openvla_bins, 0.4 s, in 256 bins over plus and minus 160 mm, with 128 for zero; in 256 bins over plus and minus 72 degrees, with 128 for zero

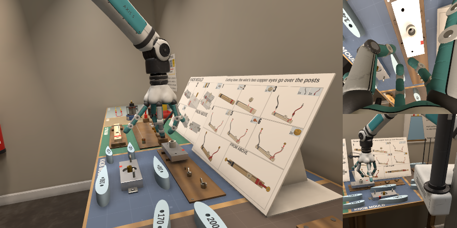R -29 52 733, 7 98 17, 55 10 -83, 36, tips 0 -26 146, 110 -35 132, 15 21 146, -15 21 146, -112 -36 130. Base. Camera 284, -7 -98 -17

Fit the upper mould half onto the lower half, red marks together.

146 135 148 130 152 132 58 128 128 128 129 128 127 128 128 128 128 128 128 127 128 127 128 128 128
